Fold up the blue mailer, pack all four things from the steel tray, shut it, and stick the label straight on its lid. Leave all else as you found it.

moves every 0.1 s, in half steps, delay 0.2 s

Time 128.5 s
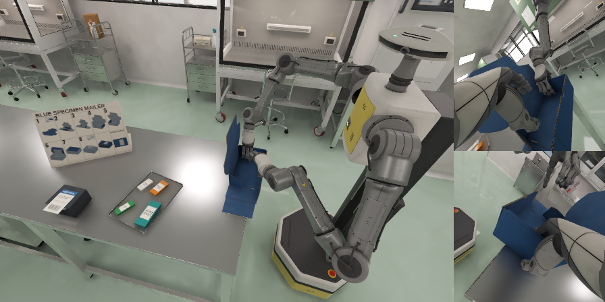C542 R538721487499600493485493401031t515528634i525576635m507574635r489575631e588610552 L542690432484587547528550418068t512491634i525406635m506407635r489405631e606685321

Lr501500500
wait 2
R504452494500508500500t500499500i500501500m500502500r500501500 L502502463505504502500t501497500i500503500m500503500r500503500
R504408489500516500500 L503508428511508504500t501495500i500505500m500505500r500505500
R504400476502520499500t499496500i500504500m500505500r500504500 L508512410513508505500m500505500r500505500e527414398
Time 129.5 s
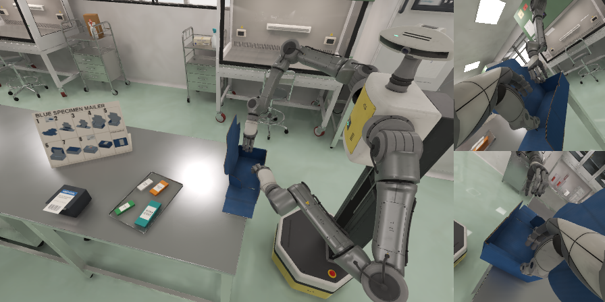C542 R538700480498600494470494405041t514522634i525579635m506579635r489580631e590595554 L544694413483581556523559422057t513486634i525413635m506413635r489412631e613668301

R493514426506518499500t499493500i500506500m500507500r500507500 L528560433508492503500t501496500i500505500m500505500r500505500
R499552456504512500500t498490500i500509500m500510500r500510500 L519564462t501496500i500505500m500505500r500505500
R503584488t498490500i500510500m500510500r500510500 L511566490t501496500i500505500m500505500r500505500
R502588504m500506500 L504552505t501496500i500505500m500505500r500505500
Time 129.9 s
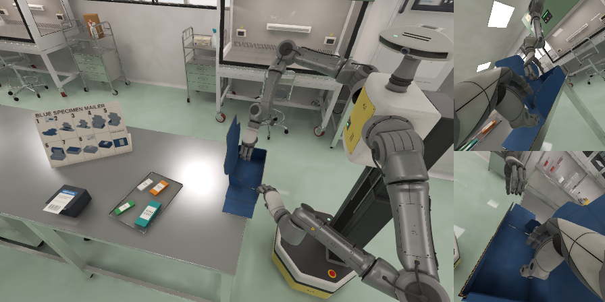C542 R536702464500600500456500410053t513516634i525585635m506586635r489586631e582593544 L550707397477576560527564428045t513481634i525419636m506420635r489419631e628660293

R502572504 L503528505t501496500i500505500m500505500r500505500
R503554501 L503510501500500500500t501496500i500505500m500505500r500505500
R504544498 Lt501496500i500505500m500505500r500505500
R504524500 Li500505500m500505500r500505500
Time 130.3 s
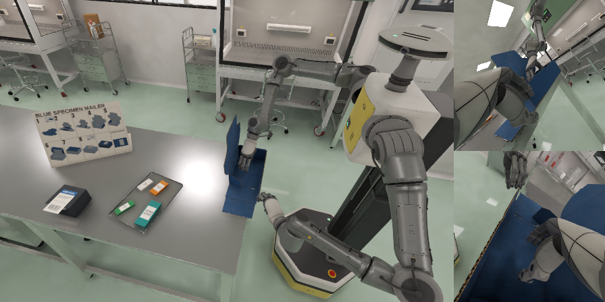C542 R536720464501600500455501411069t512508634i525594635m506593635r489594631e580610542 L550716397478577560526564428034t514476634i524426636m506426635r489425631e633669299

R504516505 L503500501t501496500i500505500m500505500r500505500
Li500505500m500505500r500505500
Rt500501500m501502501 Lt501496500i500506500m500505500r500505500
Rt500502499 Lt501496501i500506500m500505500r500505500
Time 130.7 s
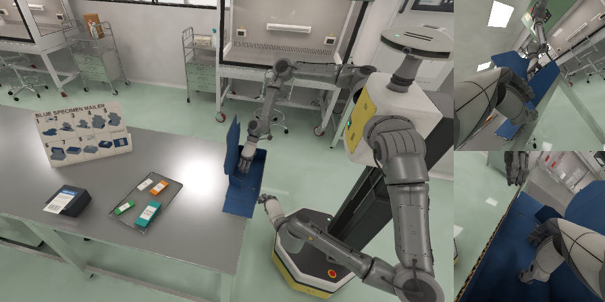C542 R536722463500600500455500411069t511507634i525593635m506592635r489594631e581615542 L551717396477576560526565428023t515472634i525432636m506433635r489432631e634669299

Rm501503501 Li500506500m500505500r500505500
L499498503t501495500i500506500m500505500r500505500
Lt501494500i500506500m500505500r500505500
Rt500503501i500502501 L499498503t501494500i500505500m500505500r500505500
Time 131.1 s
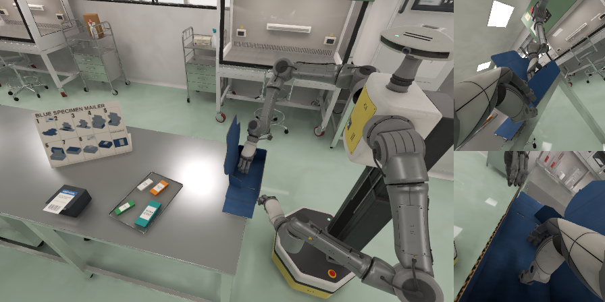C542 R536722463499600499455499411070t512507633i525593635m506592635r489594631e581615542 L550717396477576560526565428012t516467635i525439636m506439635r489438631e634669299

Rm500504502 Lt501495500r500504500
Lt501494500i500502499
Lt501494500
Ri499502500 L505502520t501495500
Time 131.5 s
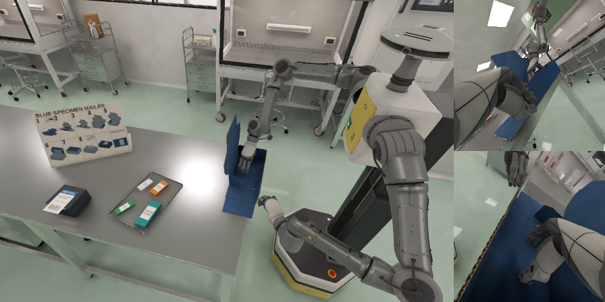C542 R536722463500600499455499411069t512508634i525593636m506593635r489594631e581615542 L550717397477576560526565428000t517460635i525445636m506445636r489444632e633669300

Rt500503500 L514508556t501489496i499506498m500503498e472504502
L498508570t503476489i497514494m500507496
Rm501505501 L465498557500506500500t505463479i495522489m499511494
L444494549500518500500t506459474i493525486m499512493
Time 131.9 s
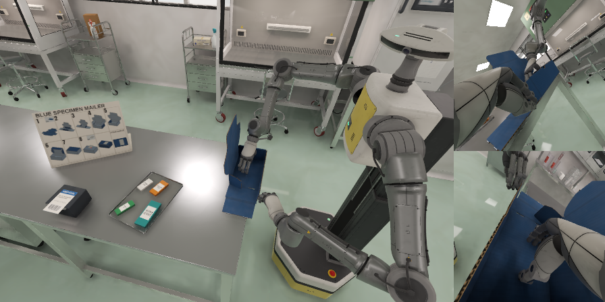C542 R536722463499600499455499411069t512508634i525593636m506593635r489594631e581615542 L552718404478576560526564428000t518454634i525445636m506446635r489445632e631670300

Ri500502499 L442494550500528500500t505462475
L453492558500536500500t505465477i493528485m500505497
L465490566500538500500t504466478m500503499
Rt501504500i499500500 L475492572497536499500t503471482i493525487m500501500
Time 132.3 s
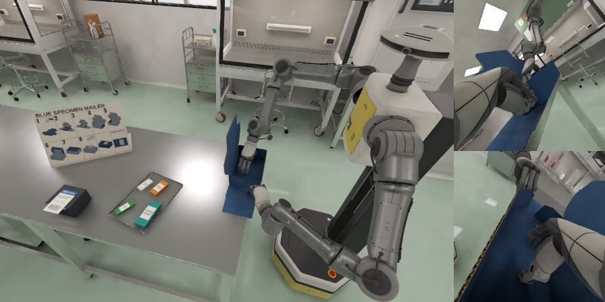C542 R536722463499600499455499411070t512508634i525594635m507593635r489594631e581615542 L541717416487576563515565425000t519447631i526443636m506455630r489446631e614675307

Ri500499501m500506502 L485494578497532499500t502479489i495519491m500498501
L498494570491528500500t502481490i495518492m500497502
Rt501505501i500499500 L512494548479524503500t502476487i495522490m500499501e427474524
Ri500498500 L524496526471522505500t504468481i497528486m500501499
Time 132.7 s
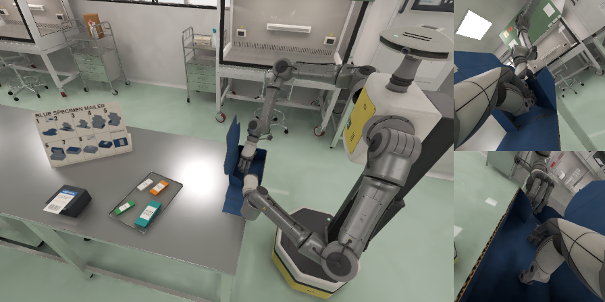C542 R536722463499600500455499411070t512507634i525595635m507593635r489594631e581615542 L537716432504577564495564423000t519448632i524441637m506455630r489445631e594679320

Rm500506502 L538498515470520506500t504467479i496529485m500502498
L535500508476516505500t503472484i494525488m500501500
Lt503475486i494523489m499499501
L504498500t502476487
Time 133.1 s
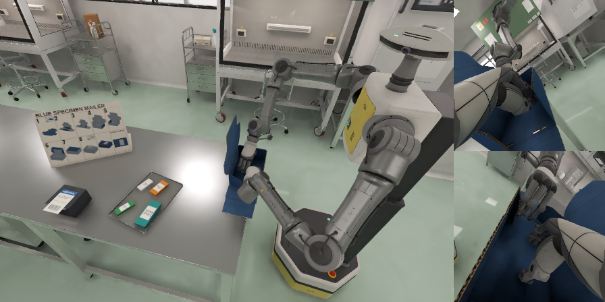C542 R536722463499600500455500411069t512508634i525594635m507593635r489594631e581615542 L543716437510588546480547414000t519447631i526442636m506455629r489445631e581673323

L503498501500500500500t502476486
Ri500499500m500507502 Lt504470481i493526487m500502499
Lt504468480i493527486
Rt501504500 L504500500t504468480i492528486m500502499
